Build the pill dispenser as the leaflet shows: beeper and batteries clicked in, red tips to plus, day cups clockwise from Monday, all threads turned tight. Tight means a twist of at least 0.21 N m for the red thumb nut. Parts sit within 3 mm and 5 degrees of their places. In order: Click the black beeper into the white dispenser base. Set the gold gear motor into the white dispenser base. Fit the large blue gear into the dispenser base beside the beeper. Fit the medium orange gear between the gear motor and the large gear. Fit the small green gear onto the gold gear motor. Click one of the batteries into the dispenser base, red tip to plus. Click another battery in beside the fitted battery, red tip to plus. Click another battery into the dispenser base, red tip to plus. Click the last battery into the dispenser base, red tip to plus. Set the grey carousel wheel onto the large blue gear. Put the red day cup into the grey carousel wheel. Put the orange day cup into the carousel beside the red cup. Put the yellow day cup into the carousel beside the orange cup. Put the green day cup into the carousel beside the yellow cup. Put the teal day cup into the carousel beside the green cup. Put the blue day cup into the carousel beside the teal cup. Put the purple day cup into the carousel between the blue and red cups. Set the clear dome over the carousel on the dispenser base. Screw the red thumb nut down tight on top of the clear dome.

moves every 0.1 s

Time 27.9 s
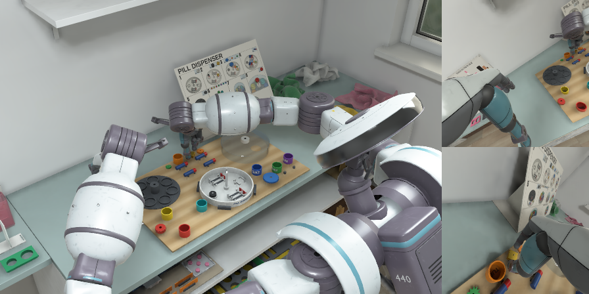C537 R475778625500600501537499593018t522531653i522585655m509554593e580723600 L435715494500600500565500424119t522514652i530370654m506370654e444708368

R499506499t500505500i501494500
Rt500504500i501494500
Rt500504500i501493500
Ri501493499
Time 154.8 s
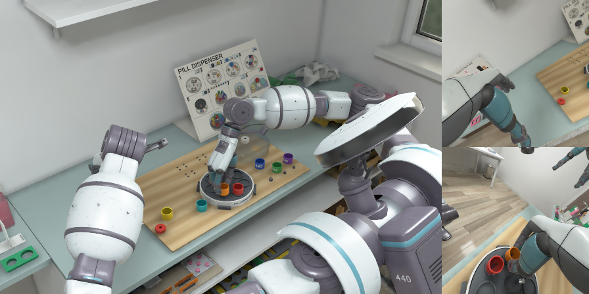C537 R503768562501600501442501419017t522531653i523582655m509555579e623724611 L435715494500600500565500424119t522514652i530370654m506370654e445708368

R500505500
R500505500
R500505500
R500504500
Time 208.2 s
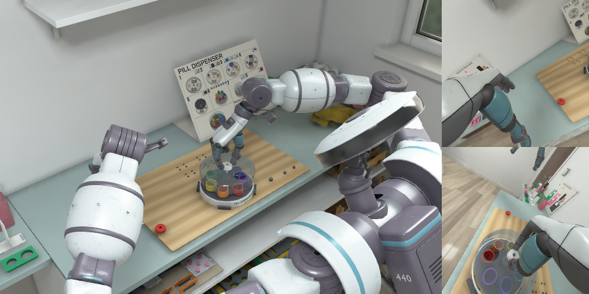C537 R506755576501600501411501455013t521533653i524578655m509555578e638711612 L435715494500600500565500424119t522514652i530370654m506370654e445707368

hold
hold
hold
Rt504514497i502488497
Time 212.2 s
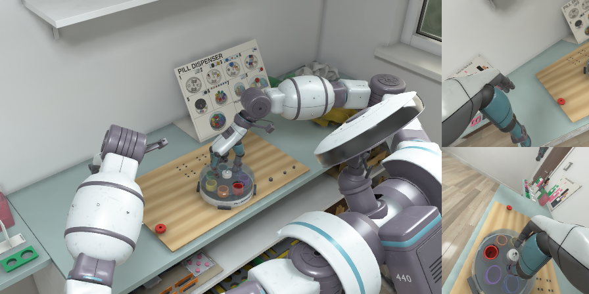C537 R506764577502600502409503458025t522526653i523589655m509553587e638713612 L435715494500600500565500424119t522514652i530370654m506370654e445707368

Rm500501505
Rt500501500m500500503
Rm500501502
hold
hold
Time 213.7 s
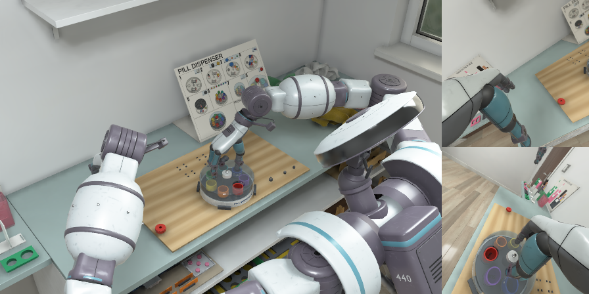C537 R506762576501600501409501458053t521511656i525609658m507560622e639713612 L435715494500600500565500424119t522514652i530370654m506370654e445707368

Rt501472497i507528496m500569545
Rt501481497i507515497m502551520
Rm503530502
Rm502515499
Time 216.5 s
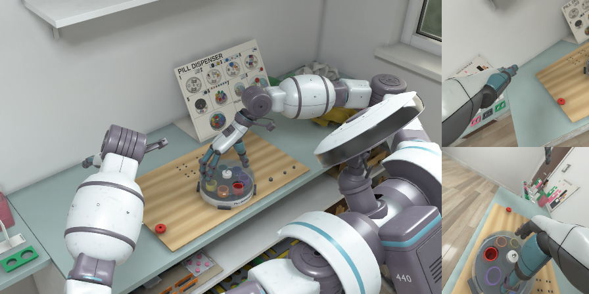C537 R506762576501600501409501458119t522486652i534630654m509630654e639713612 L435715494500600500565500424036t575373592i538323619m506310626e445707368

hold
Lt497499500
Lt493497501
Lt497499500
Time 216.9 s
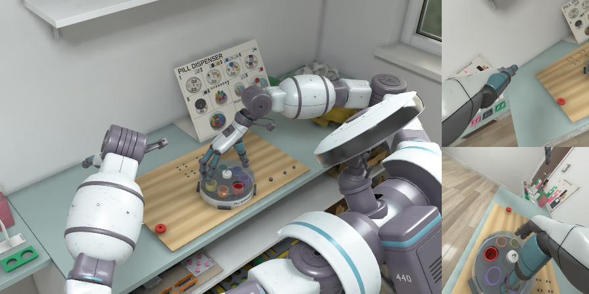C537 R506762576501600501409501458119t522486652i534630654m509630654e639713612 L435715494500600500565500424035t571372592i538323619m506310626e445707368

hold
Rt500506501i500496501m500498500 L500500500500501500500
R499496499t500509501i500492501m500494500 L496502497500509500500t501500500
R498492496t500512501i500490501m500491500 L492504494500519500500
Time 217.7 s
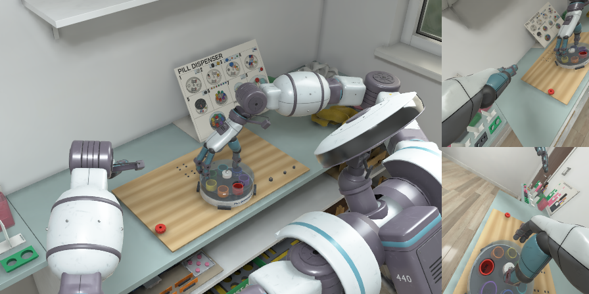C537 R500756570501600501410501457084t521507653i533610655m509613654e633711612 L430718490500600500522501403035t573372592i537323619m506310626e449709360

R469496470500498500500t500511500i500489500m500489500e462492499 L488509491500529500500t500501500
R464498466500497500500t500511500i500489500m500489500e455496497 L488508491500529499500t499500500
R462502464500497500500t500510500i500490500m500489500e452499495 L489510491500529499500
R460505463500497501500t500509500i500489500m500489500e451500493 L490510492500530500500t500499500
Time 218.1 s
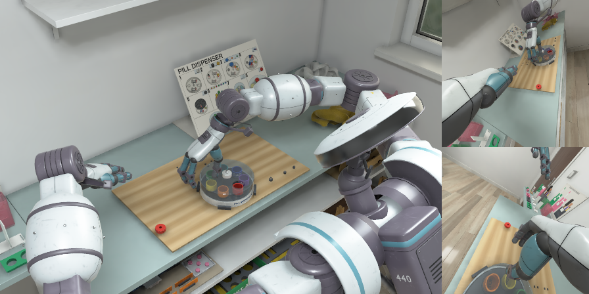C537 R486756557501600501412502453057t521520653i533596655m509599654e615709611 L426721486500600501481501402035t572372592i537323619m506310626e449710361

R460508462500497501500t500501500i500495500m500490500e451501491 L490511493500530500500
R461510462t500501500i500496500m500495500e452503489 L490511493499530500500
R462512463500498500500t500502500m500497500e453504487 L490511493499528500500
R463514465500498501500e454505485 L491512493499526500500
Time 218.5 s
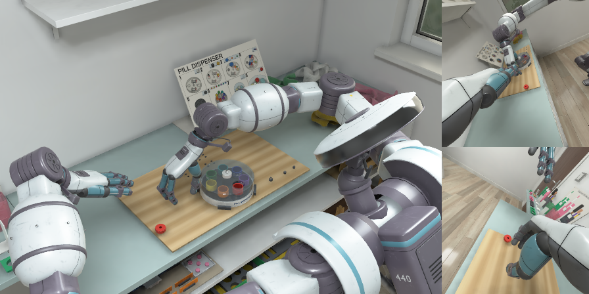C537 R470760542502600501413502450048t521523653i533591655m509592654e595709606 L422726483500600501444501417035t573372592i537323619m506310626e445711367

R466515468500497501500t500502500i500498500m500498500e459507485 L491516492499517500500t500501500
R470515471i500499500m500499500e465508486 L490519491t500501500
R476516477500498501500t500501500e471509487 L488526489t499500500
R481517481i500501500e477510489 L488531489
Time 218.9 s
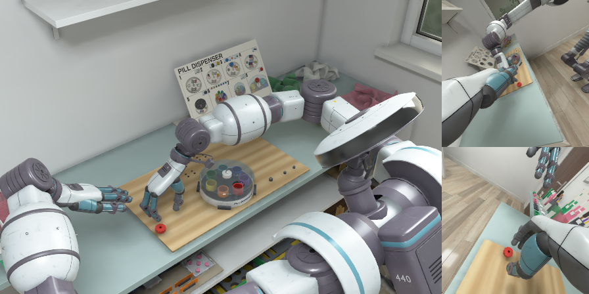C537 R459767531501600501415502448045t521524653i533590655m509591654e580712601 L417735479500600501435501424036t573372592i537323619m506310626e445713367

R485516486500499501500e484509492 L489532491
R490516491 L492529494
R495513496 L495522496
R499509499 L498514498
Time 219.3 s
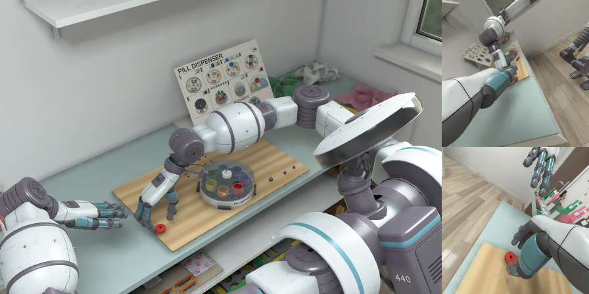C537 R455773528501600502415502447045t521525653i533591655m509591654e574715598 L414745477500600501436500424035t572372592i537323619m506310626e447714364

R500505500 L500507499
hold
hold
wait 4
R500504501
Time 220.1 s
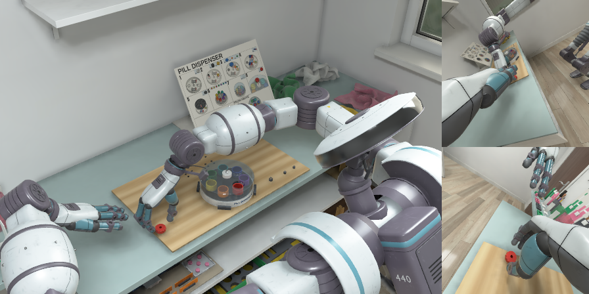C537 R455773528501600501415501447045t521525653i533591655m509591654e574716598 L415746477500600501436500424035t572372592i537323619m506310626e447714364

R500509501
R500511501
R500510501500499500500
R500508500
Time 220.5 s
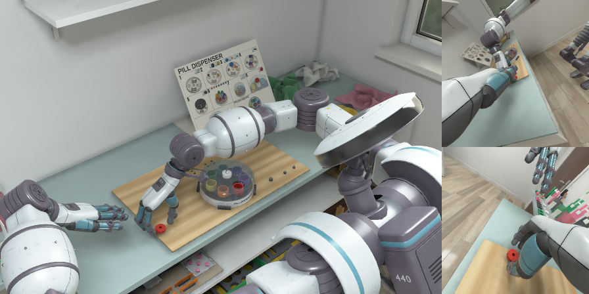C537 R455777528501600501415501447045t521525653i533591655m509591654e575719598 L414746477500600501436500424035t572372592i537323619m506310626e447714364

R501508500t500502500i500497500m500499500
R500506500t500505500i500494500m500496500
R500504500
Rt500504500i500494500m500496500
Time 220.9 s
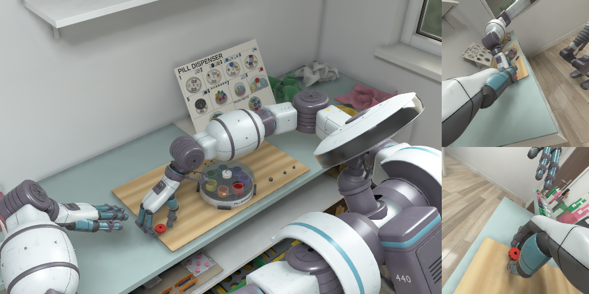C537 R455780528501600501416501446038t521529653i533586655m509588654e575720598 L415746477500600501436500424035t572372592i537323619m506310626e447714364

Rt500504500i500494500m500496500
R500500500t500504500i500494500m500496500
Rt500504500i500494500m500496500
Rt500504500i500494500m500496500
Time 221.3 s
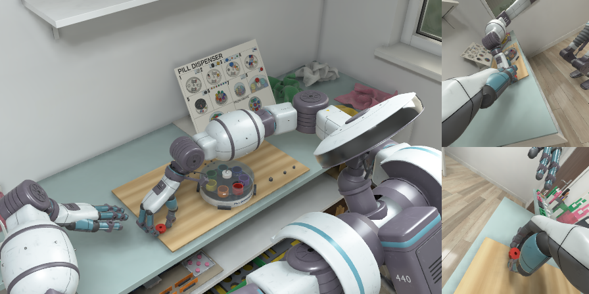C537 R455780528501600502416501446028t522533653i533579655m509583654e575720598 L415746477500600501436500424035t572372592i537323619m506310626e447714364

Rt500504500i500494500m500496501
Rt500499500i500499499m500496500
Rt500499500m500495500
Rt500504499i500496499m500499499
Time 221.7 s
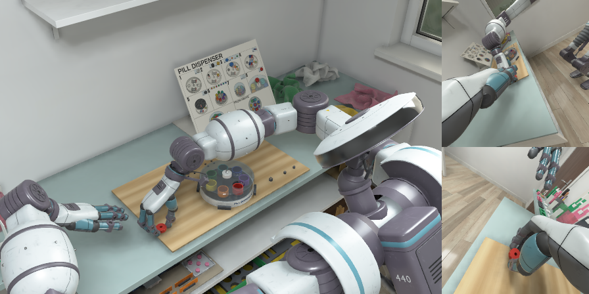C537 R455780528501600502416501446025t521532654i534577655m509578655e575720598 L415746477500600501436500424035t572372592i537323619m506310626e447714364

Rt501509498i500494499m500499499
Rt501512498i499493499m500498499
Rt501510498
hold
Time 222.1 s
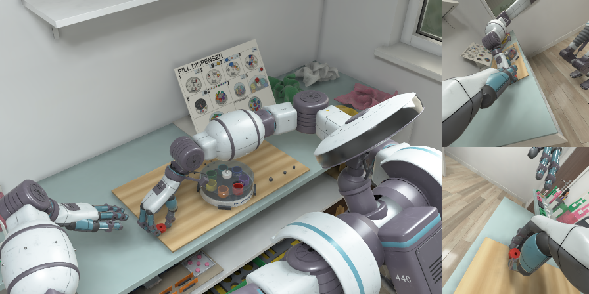C537 R455780528501600501416501446022t521534653i534575655m509579655e575720598 L415746477500600501436500424035t572372592i537323619m506310626e447714364

hold
R500495499
R502489500e501490501
R506480504500497500500
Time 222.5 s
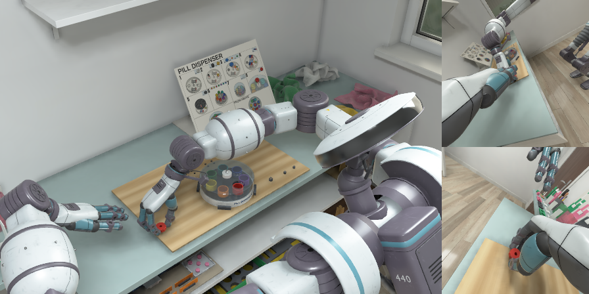C537 R455778528501600501416501446022t521534653i534575655m509579655e575719598 L414746477500600501436500424035t572372592i537323619m506310626e447714364

R511474510500494500500
R519471519500491500500
R526472526500487500500 L501500501
R534474533500483500500t502510498i499493498m500496498e531497514 L504500506500501500500
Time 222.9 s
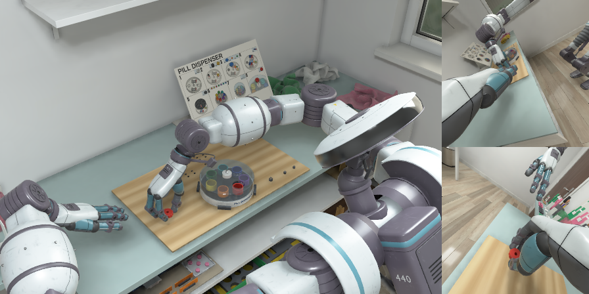C537 R462767534500600502422501437022t521534653i534575655m509579655e582716601 L415746477500600501436500424035t572372592i537323619m506310626e447714364

R538476536500481499500t502511497e532499513 L509501512500502500500
R541479539500480499500t502512497i499492497m500495498e533501512 L515502520500503500500
R541483540500479499500e533504511 L520502526500503500500
R542486541500479499500e530504509 L526503534500504500500
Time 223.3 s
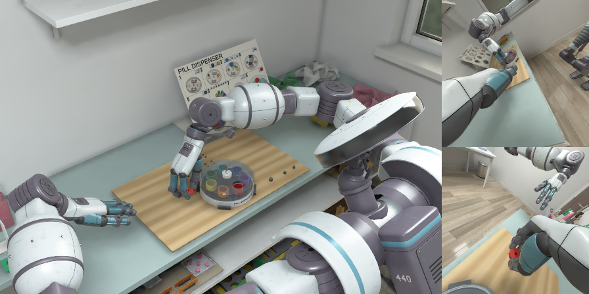C537 R478758549499600502442501418022t521534653i534575655m509579654e596716607 L420747484500600501433500426035t572372592i537323619m506310626e445715368

R542488541500479498500t503512498i498493498e526504507 L531504540500506500500
R541491540500479498500e525502506 L537504546500507500500
R540494539500480498500e522502505 L540505550500507500500
R536496535500482499500e520501504 L541505553500507500500e484508544
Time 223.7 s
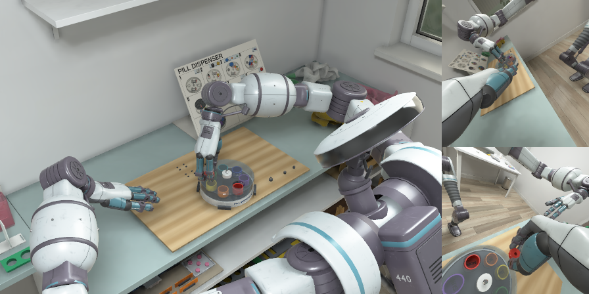C537 R494754564499600501468501405022t522534654i534575655m509578654e607718610 L434748501500600500427500432035t572372592i537323619m506310626e439719381

R531499531500484499500e516501503 L541506553500507500500e485507547
R525503525500487498500e512501502 L541509552500507500500e487509549
R520505519500490498500e508502501 L540514551501507500500e490511550
R512508512501494499500e505503501 L538520549501506499500e493513548
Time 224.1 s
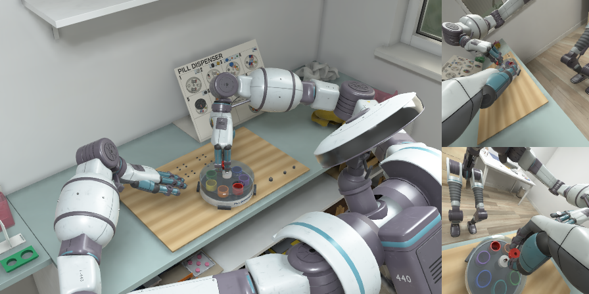C537 R505754575500600500486500401022t522534654i534575655m509578654e613719611 L450752523499600499421499439035t572372592i537323619m506310626e433722401

R506509506501497499500e503503500 L536526545501505499500e495514544
L531530538
R500502501 L525530532501501500500
L518528523
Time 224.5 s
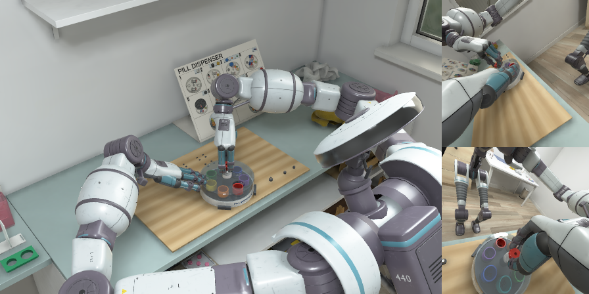C537 R507756577501600501489501401022t522534654i534575655m509578654e614719611 L463763539500600499418499443035t572372592i537323619m506310626e432728417

L514525517
Rt501512497i499492497m499497499 L508519511
R500500499 L506513507
L502506503
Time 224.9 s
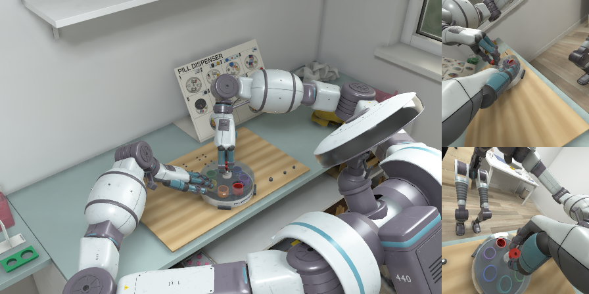C537 R507756576501600501489501401022t521535653i534575655m509579654e614719611 L468771544500600500418500443035t572372592i537323619m506310626e433732422

hold
hold
Lm501501501
L499503500
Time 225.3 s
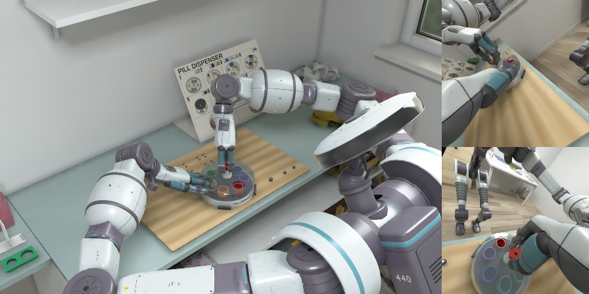C537 R507756576501600501489501401022t521535653i534575654m509579654e614719611 L468772545500600501418500443036t572372592i537323619m506310625e433733422

L499505499
L499507499
L499506499
L499505499
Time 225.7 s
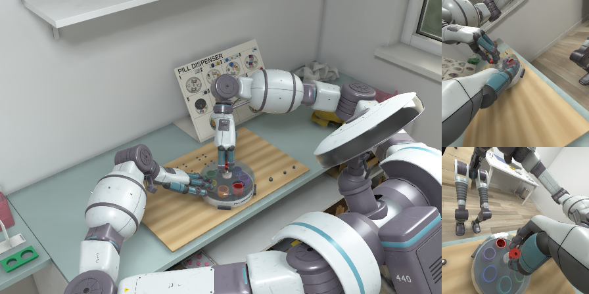C537 R507756576501600501489501401022t521535653i534575654m509579654e614720611 L467773544501600501418502443037t572372592i537323619m506308622e433733421

L499505499m500504505
Lm501505506
L500504500m501506507
L500505500m501507508
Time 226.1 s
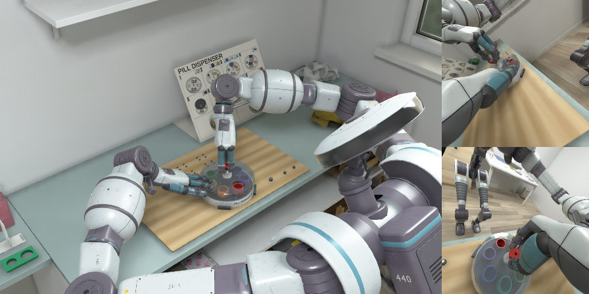C537 R507756576501600501489501401022t521535653i534575654m509579654e614720611 L467774544502600502418502443037t572372592i537322619m506307622e433734421

Lm501507509
L499505499m501508509
Lm501509510
Rt503512497i498492498
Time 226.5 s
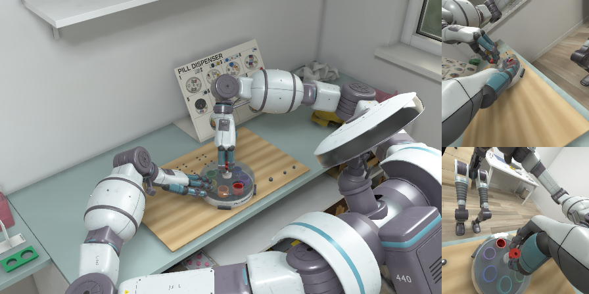C537 R507756576501600501489501401022t521535653i534575654m509579654e614720611 L467774544502600503418503443037t572372592i537322619m506307622e433734420

Lm501510511
hold
L499506500m501511511
R500501500 Lm501511512
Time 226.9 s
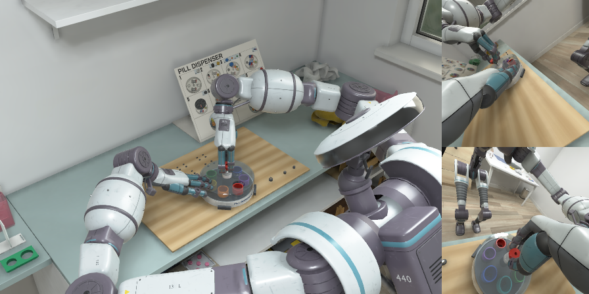C537 R507756576501600501489501401022t521535653i534575655m509579654e614720611 L467774544502600503418503443037t572372592i537323619m506308623e433734420

R500502500 L499507499m501512512
R500504501 Lm501511512
R499506501
R499506501
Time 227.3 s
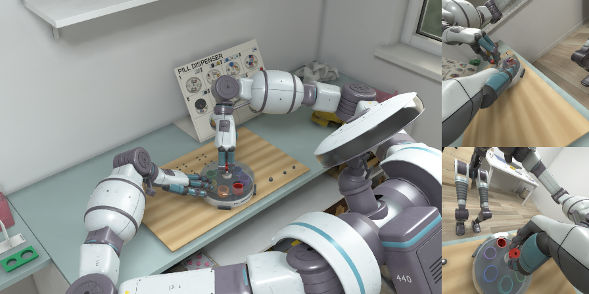C537 R507757576501600501489501401022t521535653i534575655m509579654e614720611 L467774544503600503418504443037t572372592i537322619m506308622e433735420

R499506500 Lm501512513
R500504500 L499507499m501513514
R500503500
Lm500514515
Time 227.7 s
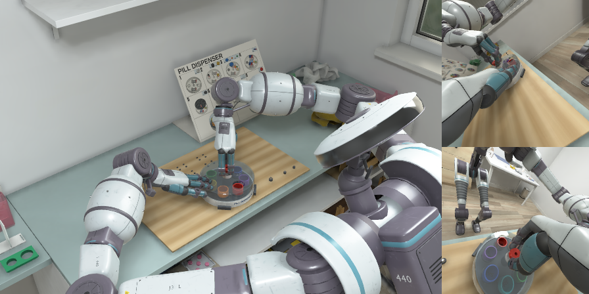C537 R507759576501600501489501401022t521535653i534575655m509579654e614721611 L467774544503600504418504443037t572372592i537322619m506308623e433735420

Lm500514516
L498507499m500515516
hold
R500501501500501500500 Lm501516516
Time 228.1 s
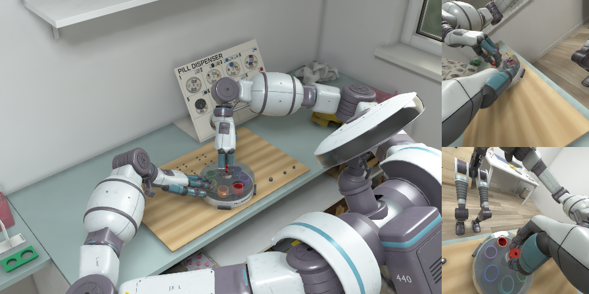C537 R507759576501600501488501401022t521535653i534575655m509579654e614721611 L467774544503600504418505443036t572372592i537323619m506308624e433735420

R500501501500511500500
R500501500500525500500e525498503 Lm501515515
R500501501500540500500 Lm500515515
R501501501500549501500e551489504 Lm500516516
